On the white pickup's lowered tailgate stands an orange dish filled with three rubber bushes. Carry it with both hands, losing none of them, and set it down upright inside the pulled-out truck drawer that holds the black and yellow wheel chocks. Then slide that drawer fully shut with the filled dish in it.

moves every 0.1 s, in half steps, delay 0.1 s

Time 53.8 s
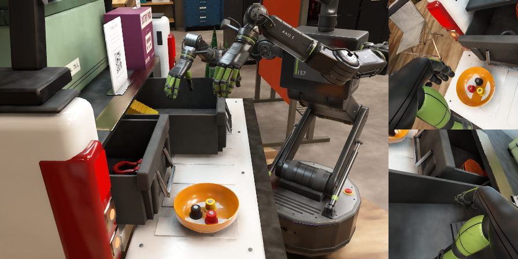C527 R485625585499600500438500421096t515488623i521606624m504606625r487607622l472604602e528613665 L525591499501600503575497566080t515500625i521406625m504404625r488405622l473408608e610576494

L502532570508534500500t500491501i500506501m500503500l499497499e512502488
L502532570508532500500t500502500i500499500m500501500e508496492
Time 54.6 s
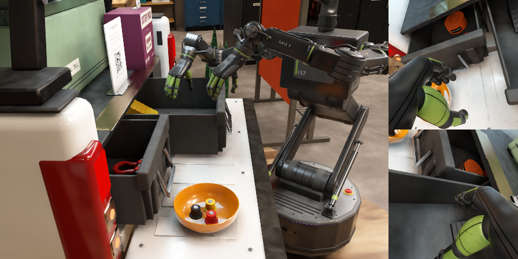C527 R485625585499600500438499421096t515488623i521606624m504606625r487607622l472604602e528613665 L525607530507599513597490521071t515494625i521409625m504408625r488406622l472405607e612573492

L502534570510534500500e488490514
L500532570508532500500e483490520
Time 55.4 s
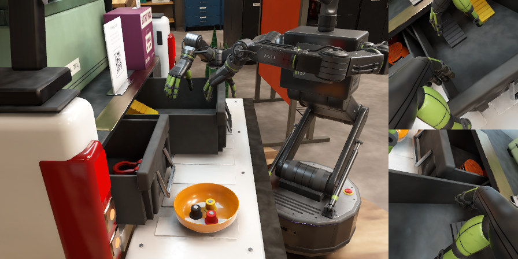C527 R485625585499600500438499421096t515488623i521606624m504606625r487607622l472604602e527613664 L525622561517597519595489471077t515500624i521407625m504407625r488406622l472405607e604578502

L501550542506522500500
L503556522
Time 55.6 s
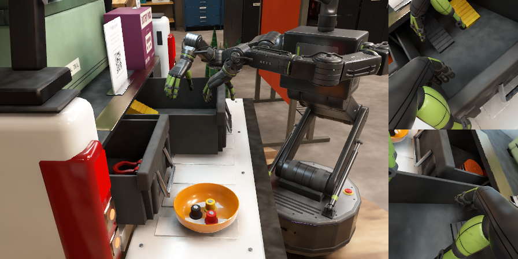C527 R485625585499600500438499421096t515488623i521606624m504606625r487607622l472604602e527613664 L526628566519596520592489462077t515500624i521407625m504407625r488406622l472405607e602584504

L502552506
L502538500
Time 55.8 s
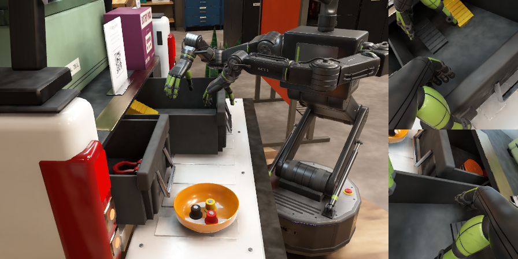C527 R485625585499600500438499421096t515488623i521606624m504606625r487607622l472604602e527613664 L526634567520596520592489461077t515500624i521407625m504407625r488406622l472405607e602587505

L508522500
L518508498
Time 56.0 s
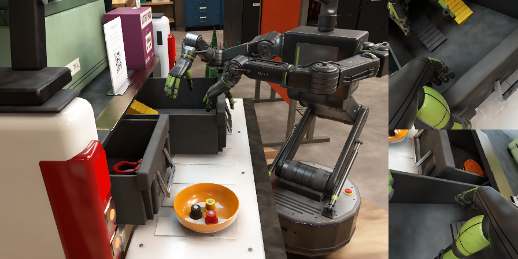C527 R485625585499600500438499421096t515488623i521606624m504606625r487607622l472604602e527613664 L526637567520596520592489461077t515500624i521407625m504407625r488406622l472405607e602589504

L524498497
L526496497
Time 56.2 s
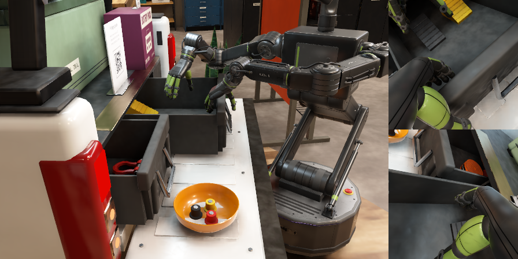C527 R485625585499600500438499421096t515488623i521606624m504606625r487607622l472604602e527613664 L529637567519596520592490462077t515500624i521407625m504407625r488406622l472405607e603589502

L534498497
L544498497i500501501
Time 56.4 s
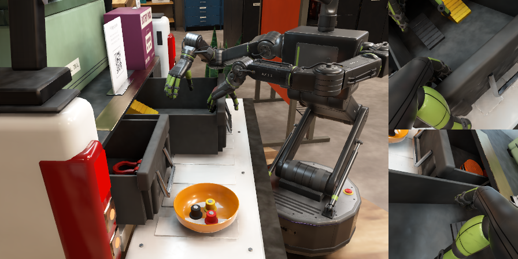C527 R485625585499600500438499421096t515488623i521606624m504606625r487607622l472604602e527613664 L531637567519596520592490462082t515500624i520401624m504405625r488406622l472405607e605589500

L560498496
L578500498i501513503m501508500
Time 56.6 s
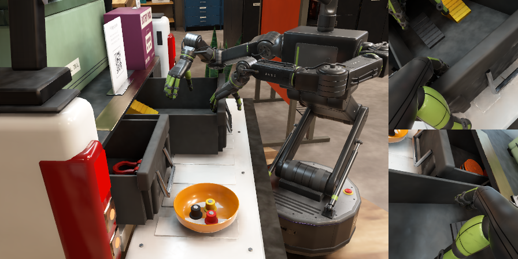C527 R484626585500600500438500421096t515488623i521606624m504606625r487607622l472604602e527613665 L535637566518596520592491463090t515500624i520393622m503397625r487402621l472405607e608588496

L594500498i502518504m501512501r501505500
R506494500 L602500497i502521504m501514501r501506501
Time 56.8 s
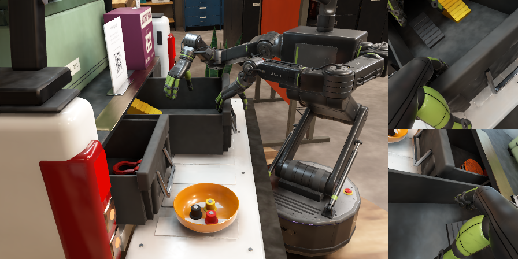C527 R484625585500600500438500421096t515488623i521606624m504606625r487607622l472604602e527613665 L543637565518596520592491463089t515500624i520394623m503398625r487402621l472405607e612587491

L596500497i502523503m501515500r501506501
L586500498i502524503m501515500r500505501
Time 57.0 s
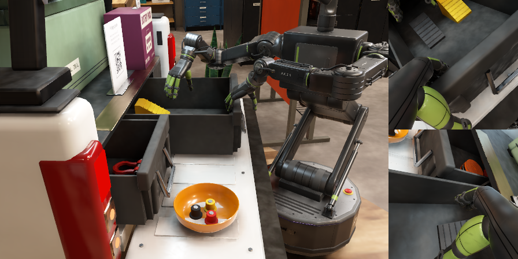C527 R485625585499600500438500421096t515488623i521606624m504606625r487607622l472604602e527613664 L553637565518596520592491463084t515500624i520399624m503403625r488406622l472405607e617587487

L572500498i502522502m501513499r500502500
L560498498i501520501r500499500
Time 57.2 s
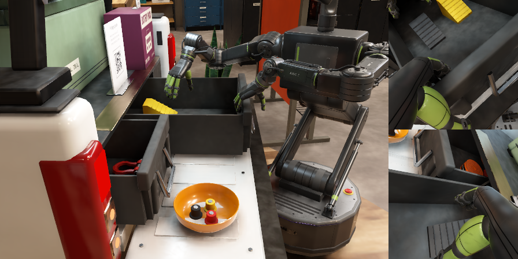C527 R485625585499600500438499421096t515488623i521606624m504606625r487607622l472604602e527613664 L560637564518596520592490463078t515500624i521405625m504409625r488408622l472405607e621587484

L546498499i501518501
L534498499m501505500r500498500
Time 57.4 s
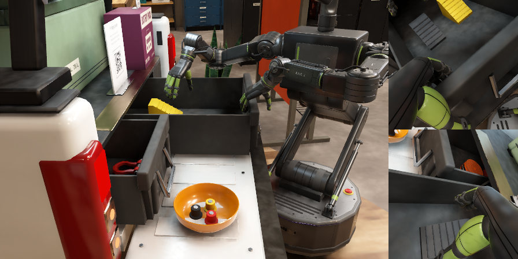C527 R484625585499600500438500421096t515488623i521606624m504606625r487607622l472604602e527613664 L564637564518596520592490463075t515500624i522408625m504412625r488407622l472405607e623587482

L522498499m501503500
Li500514500m500501500
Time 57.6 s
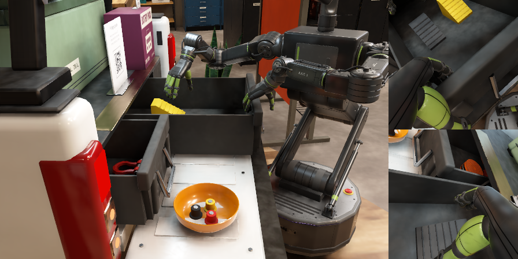C527 R484625585499600500438500421096t515488623i521606624m504606625r487607622l472604602e527613664 L566637564519596520592490462074t515500624i522409626m505412625r488406622l472405607e624587481

Lm500500501
Lm500499500
Rt500501500i500499500m500499500r500499500l500499500 Lt500498500i499512500m500503500l500501500
R506488492496502502500t500512501i500488501m500488500r500488500l500491505 L506490502t500487500i499503500m499501500r500511500l500511502
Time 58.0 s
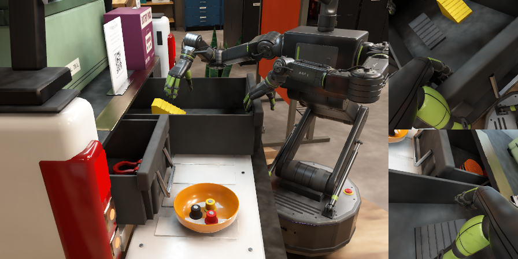C527 R484625585499600500438500421096t515488623i521606624m504606625r487607622l472604602e527613664 L566637564519596520592490462075t515500624i522409626m505411625r488406622l472405607e624587481

R507478478492506504500t500512501i500486501l500492504 L504476502i499500500m499500500l500512502
R509466464486508506500t500514501i500487500m500488500r500489500 L498458498t500488500r500511500l500512500e494472506
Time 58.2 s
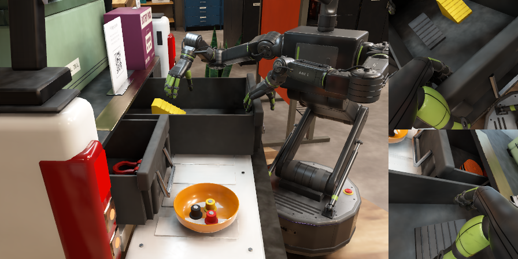C527 R485624584499600498437497422088t515495624i521597625m504599625r487599622l472600605e527612664 L566636564519596520592489462068t515493624i521408625m504411625r488412622l473413609e624586481

R513458452480510511500t500513500i500488500m500488500r500488500l501489503 L492446494t500499500i500503500m500502500r500501500l500498500e496464504
R516458442474510513500t500513500i500488500m500488500r500488500l500487502 L485452476500498502500t501487498i500511500m500507499r500500499l500497500
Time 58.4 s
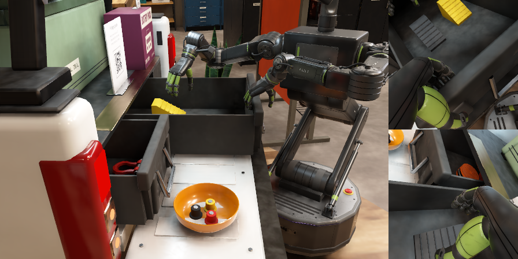C527 R486620579496600492435491425073t515503625i521589625m504592625r488593622l473593608e525611663 L566631564519596520592489462062t515486624i521409625m504411625r488418622l473420609e624582482

R518458431472508517500t500512500i500489500m500488500r500489500l500488501 L481464452498496504500t502473495i500519500m500511499r500500499
R520468425470502519500t500504500i500495500m500495500r500495500 L480484434496494504500t499498500i501509500m500505500r500505500l500504500
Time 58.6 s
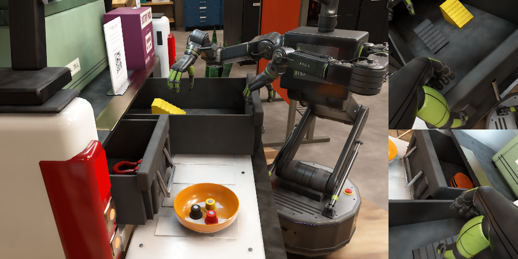C527 R487616572490598483433480429056t515511624i521581625m504584625r488584622l473583610e524609662 L564626561518596520592490463050t516481624i520416625m504416625r488417621l472415609e626580480

R522474423471498521500t500503500i500496500m500495500r500495500l500499499 L480494426494492504500i501505500m500504501l500504500
R524486421473494521500t500502500i500498500m500496500r500496500l500500499 L480504426494492504500m500503501r500505500l500504500
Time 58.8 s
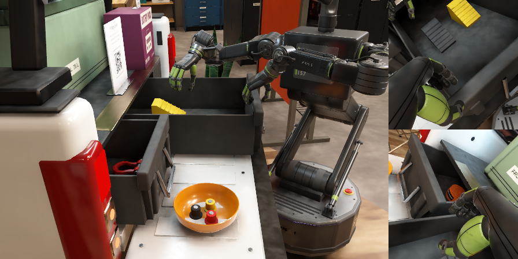C527 R489612563482595473434468432049t515515625i521578625m504580625r488581622l473579610e522607661 L561625553516597518593491465037t516474623i521423626m504420625r488420622l472418609e629580478

R524494419475488523500t500504500i500497500m500498500 L480510428496492504500t500505501i500501500
R522506419477484523500t501514498i500492499m500496499e485504476 L480514430496492504500r500501500e522506487
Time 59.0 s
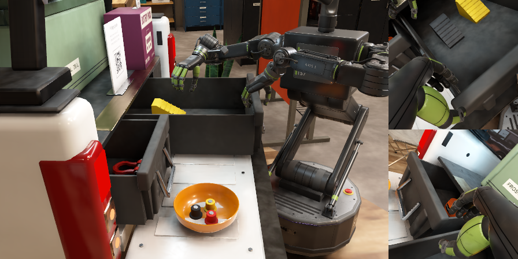C527 R491611554476590463439456433046t515516625i521576625m504577625r488578622l473579609e520604660 L559626545514598517594492468044t515482624i521424626m504422626r488423622l472420609e632582476

R522516415481480523500t500504500i500498500m500498500e489552456 L478518431494492504500l500501500
R520524411485476522500t500497500i500503500m500499500 L478520431494492504500
